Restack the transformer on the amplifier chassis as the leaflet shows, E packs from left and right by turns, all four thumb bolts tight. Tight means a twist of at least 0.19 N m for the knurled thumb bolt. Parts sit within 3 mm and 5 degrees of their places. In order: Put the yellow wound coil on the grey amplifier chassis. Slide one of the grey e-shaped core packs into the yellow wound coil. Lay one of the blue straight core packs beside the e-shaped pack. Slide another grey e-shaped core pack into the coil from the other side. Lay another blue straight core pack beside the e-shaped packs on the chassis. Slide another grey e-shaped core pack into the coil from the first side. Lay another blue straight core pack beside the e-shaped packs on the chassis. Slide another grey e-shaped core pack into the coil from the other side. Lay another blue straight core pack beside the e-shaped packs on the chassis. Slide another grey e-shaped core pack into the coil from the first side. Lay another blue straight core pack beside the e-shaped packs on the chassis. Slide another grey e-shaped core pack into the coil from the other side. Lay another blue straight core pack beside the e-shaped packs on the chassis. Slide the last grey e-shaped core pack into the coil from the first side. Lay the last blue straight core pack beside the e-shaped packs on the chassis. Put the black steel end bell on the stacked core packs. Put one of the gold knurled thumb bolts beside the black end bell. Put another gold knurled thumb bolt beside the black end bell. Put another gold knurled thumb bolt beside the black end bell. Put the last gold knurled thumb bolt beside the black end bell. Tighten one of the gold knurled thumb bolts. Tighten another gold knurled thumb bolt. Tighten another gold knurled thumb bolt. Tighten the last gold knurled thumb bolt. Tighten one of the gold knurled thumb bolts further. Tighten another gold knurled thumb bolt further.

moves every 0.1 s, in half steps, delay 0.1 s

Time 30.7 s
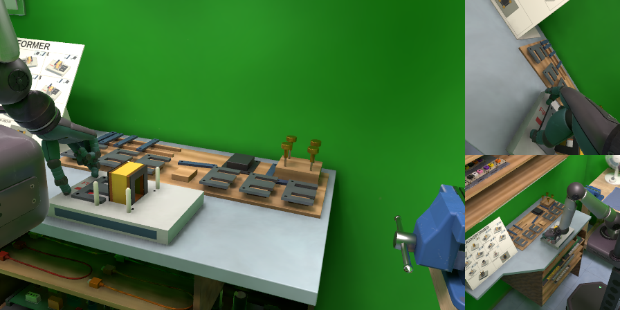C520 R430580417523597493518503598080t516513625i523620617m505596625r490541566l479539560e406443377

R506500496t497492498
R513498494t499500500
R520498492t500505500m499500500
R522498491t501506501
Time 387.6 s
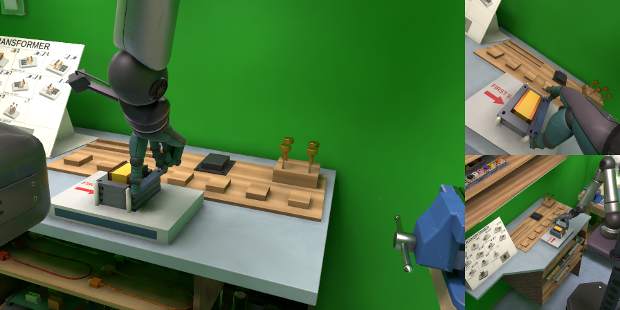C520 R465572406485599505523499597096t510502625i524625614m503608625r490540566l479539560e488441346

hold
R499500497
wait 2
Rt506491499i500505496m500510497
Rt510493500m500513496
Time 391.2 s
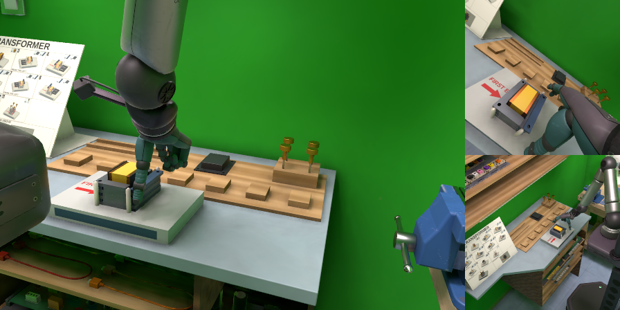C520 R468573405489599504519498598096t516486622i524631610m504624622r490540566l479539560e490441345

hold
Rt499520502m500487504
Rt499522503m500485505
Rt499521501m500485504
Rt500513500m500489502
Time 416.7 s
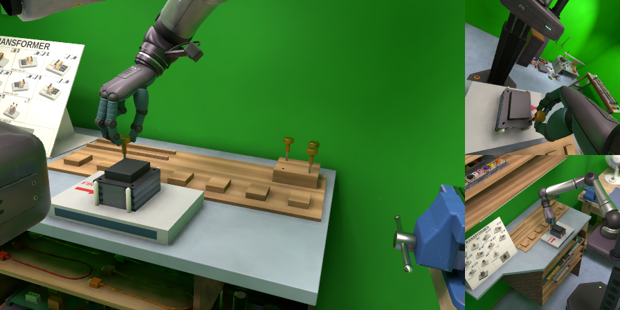C520 R452559423496600497426495433017t515532624i523564625m506563625r490543556l478542551e499479368

R499512497
R499512497
R501512498
R501512498
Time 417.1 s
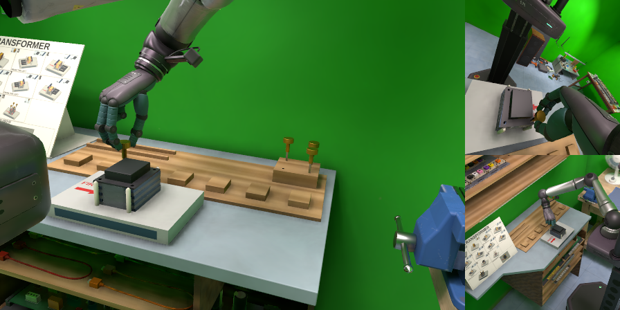C520 R452561423496600497426496433017t515532624i523564625m506563625r490543556l478542551e499481368

R501512498t500521493i498487496m500488495
R499510497
hold
hold
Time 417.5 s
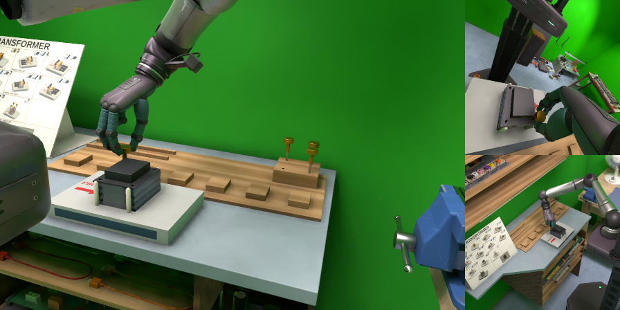C520 R452563423496600497426495433017t514532624i523563625m506563625r490543556l478542551e499482369

R501502496500528500500e518506479
R501500496500558500500
R501500496500594500500
R499500496500616500500
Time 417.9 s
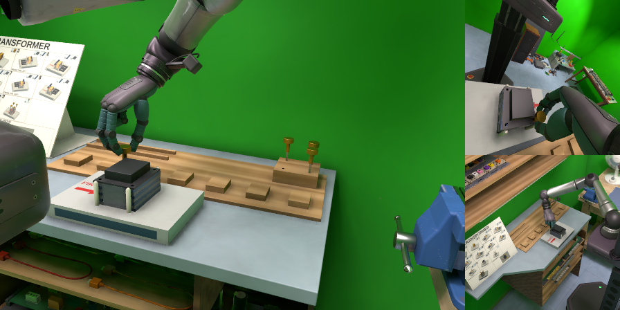C520 R452563423496600498417496444017t513531624i523563625m506563625r490543556l478542551e502482365

R499500496500630500500t503522492m500489495
R499500496501634503500
R499500496501636503500
R497500497502636501500
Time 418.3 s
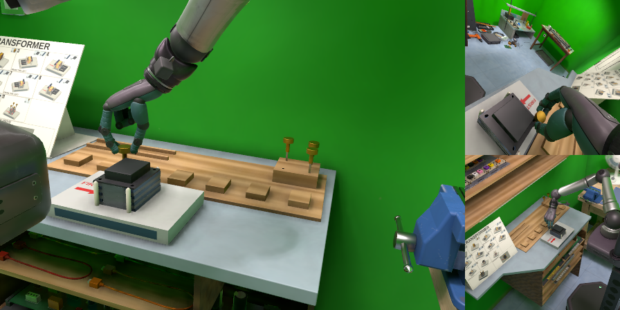C520 R452563423496600501401496514017t513531624i523563625m507563625r490543556l478542551e509473348

R495500496500636500500t504523492
R494502498500634500500
R494502498500628500500
R496500499502620501500
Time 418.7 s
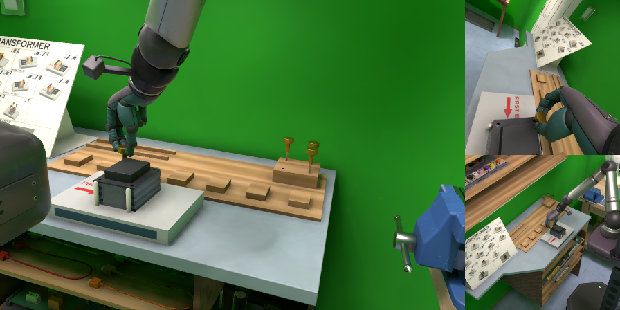C520 R451564423498600503444496583017t512531624i523562625m507563625r490543556l478542551e497450345

R498498499503612499500t507523492i498491497m499489496e320418589
R500498500501606498500
R500498500499602496500
R500498500499600496500e361484555
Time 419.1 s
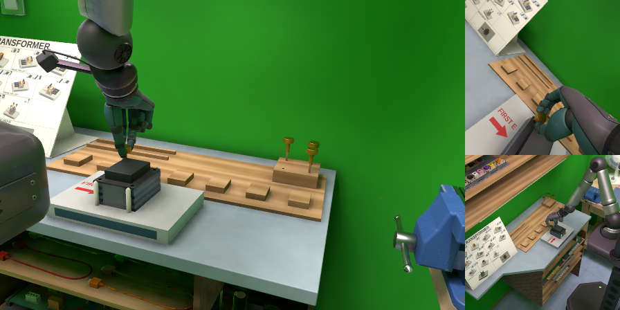C520 R451563423499600504512496599017t512530624i523562625m507563625r490543556l478542551e467433360

R500498500501600498500
R499498502501602498500e423512540
R499498502500610500500e458524543
R499500502498618499500
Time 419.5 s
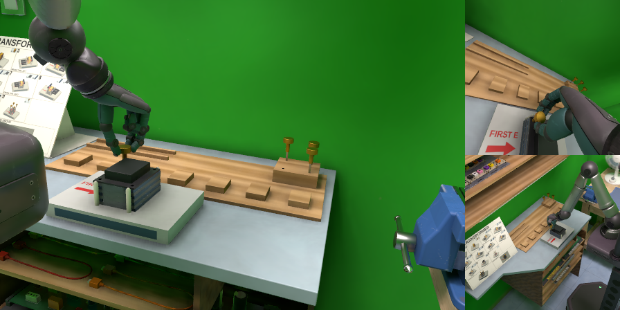C520 R451563423503600504567495574017t514530625i523562625m506562625r490543556l478542551e446431369

R499500502498626499500
R500500500498630499500
R500500500497632501500
R500500500499634502500
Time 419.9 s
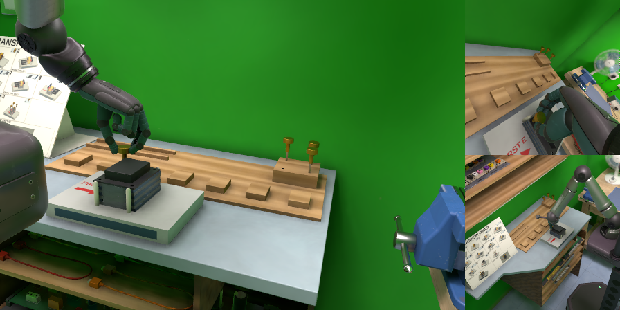C520 R452563423505600500600495508017t514529625i523561625m506562625r490543556l478542551e443438377

R500500500499634502500t506525492i499491497m500491496
R500500500500634500500
R502500501499634502500
R502500501499636502500e584564520
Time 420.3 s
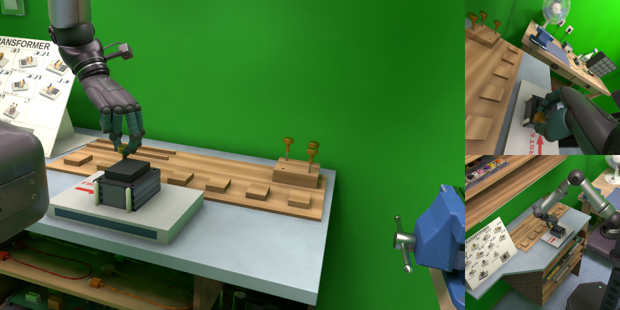C520 R452563423503600497574495432017t515530625i523562625m507562625r490543556l478542551e446448386

R502500501499636502500e626570500
R504500499499632502500e652574481
R505500497499622502500e649570464
R505500497500604500500e630560453
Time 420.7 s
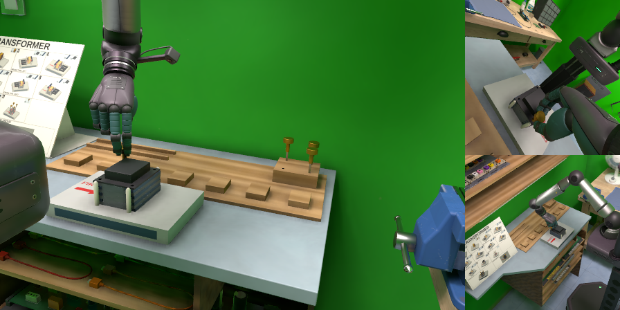C520 R451563423500600495500495400017t516531625i523563625m507563625r490543556l478542551e464459387

R503498497500568500500
hold
hold
hold
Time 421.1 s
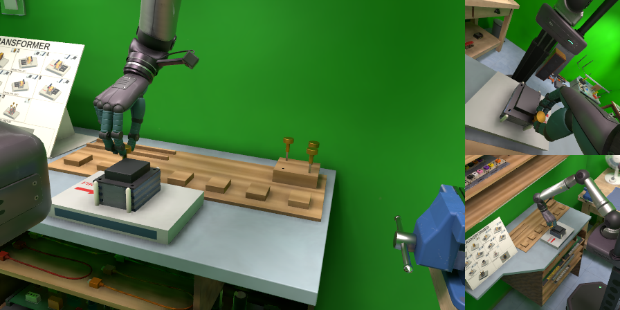C520 R452563423498600495455495411017t515531625i523563625m507563625r490543556l478542551e481466381

hold
R501498496500500500500
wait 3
Rt502515496i499493498m499494498
Rt500503500i500499500m500499500
Rt500498500i500502500m500502500
Rt501497500i500504500m501504500
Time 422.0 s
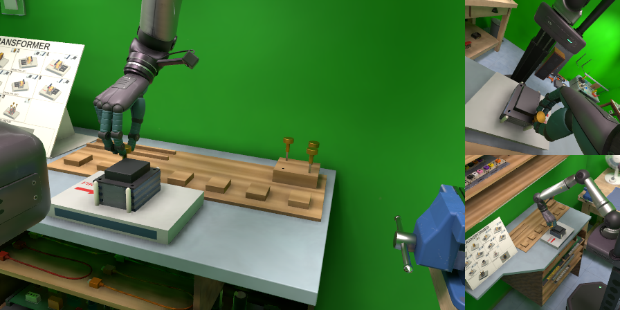C520 R452563423498600495454495411018t515529625i523563625m506563625r490543556l478542551e481466380

Rt501493499i500509500m500508500r500499501l500499501
R500500500t501493499i500507500m500508500r500499504l500500503
Rt500495499m499505500l500499504
Rt500499500r500499507l501498506
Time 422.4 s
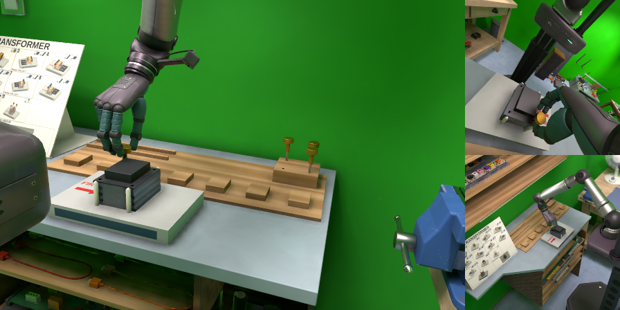C520 R452563423498600495454495411032t515523625i523570625m507570625r490542558l478542552e481466380

Rl501499503
Rr500499505
Rr500500502l500500502
Rr500500502
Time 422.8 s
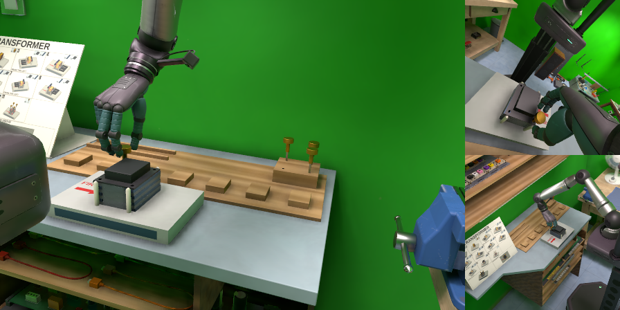C520 R452563423498600495454495411035t515522624i523571625m506572625r490540565l478540557e481466380

Rr500500501
hold
R501488498502498501500t500499500i500501500l501499501
R501462498501490503500e506490489
R501446498502470501500
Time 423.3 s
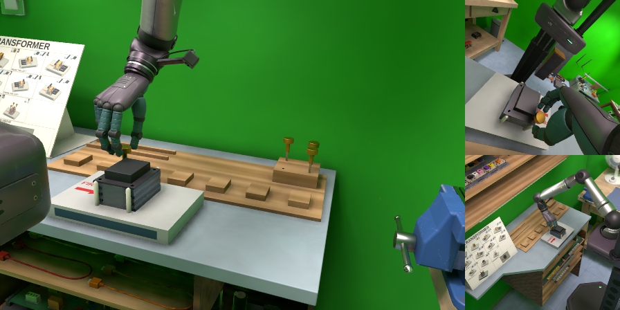C520 R452562423498600496455495411035t515522625i523572625m506572625r490540566l478539559e481466380

R501458496502432501500
R499480497501400498500
R498494499501380498500
R498498499501376498500
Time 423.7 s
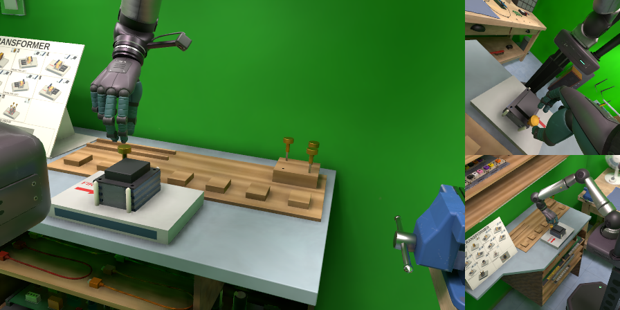C520 R452556423499600496497496400036t515521625i523572625m506572625r490540566l479539560e478463381

R499498497501374498500
R499500496501374498500
R499498496501372498500
R501498496501374498500
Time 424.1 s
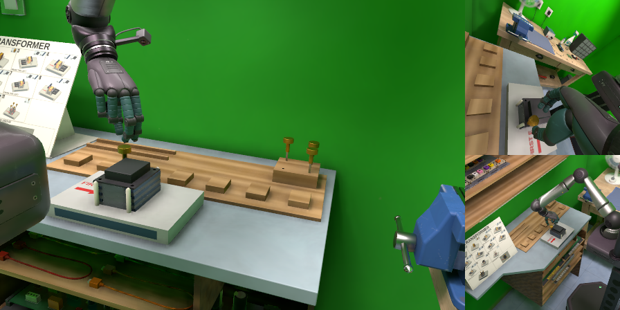C520 R452556423503600497568496427036t515521625i523572625m506572625r490540566l479539560e471458383

R501498496501374498500
R501498496503374499500
R501498496503374499500
R499498496503374499500e529454434
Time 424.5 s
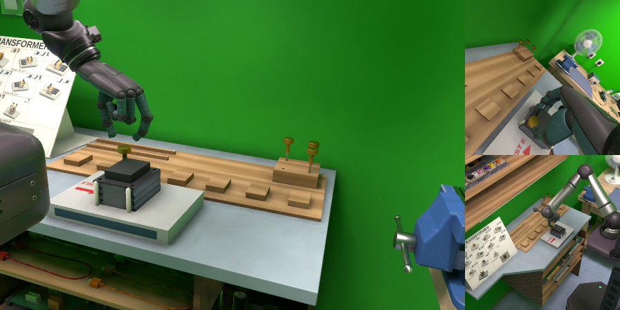C520 R452556423504600501600496496036t515521625i523572625m506572625r490540566l479539560e470449376

R501498496503374499500
R503498497503374499500
R507498498503374499500e551470403
R528500503502384501500
